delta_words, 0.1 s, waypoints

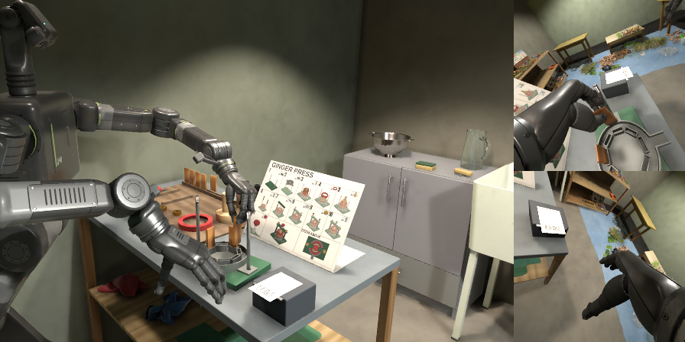R -125 445 702, 0 100 0, 100 0 -4, 96, tips 15 -12 123, 21 106 124, 4 106 125, -13 107 122, -28 104 102. L -49 466 1102, -4 95 -32, -81 16 56, 3, tips 15 -36 124, 24 -55 125, 6 -54 125, -10 -42 56, -22 -41 51. Base. Camera 1434, 0 28 96, 100 -1 0

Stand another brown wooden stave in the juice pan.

R away 1 tipaway 0t500500500 L down 34 away 1 tipaway 0 close 2t502481492i498510496m500510495r500501501l501501501 B500500500
